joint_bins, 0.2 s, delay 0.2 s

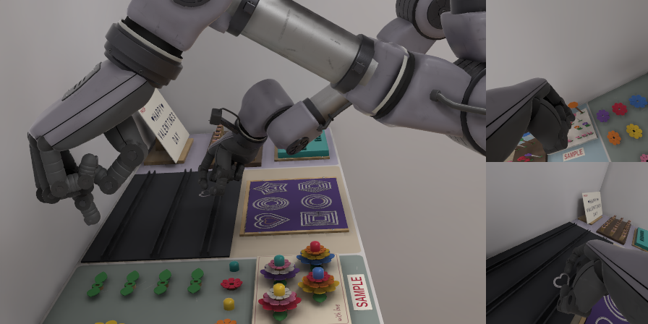R joints -34 6 92 -43 -40 122, 260 -377 54, 40 14 -91, 19 -98 -6, 12, tips 15 27 109, 22 63 110, 5 44 66, -12 42 59, -28 39 53. L joints -10 4 132 3 -85 3, 394 281 283, 0 0 -100, -100 0 0, 0, tips 21 -44 80, 20 -47 125, 5 -44 74, -11 -40 66, -27 -37 59. Torso joints 742. Base. Camera 315 870 500, -9 -95 -30, -99 12 -7

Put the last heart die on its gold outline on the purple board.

115 134 113 81 149 177 0 128 128 128 128 128 128 128 128 128 128 128 128 128 128 128 128 128 128 128 128 128 0 128 128 128 128 128 128 128 128 128 128 128 128 128 128 128 128 128 128 128
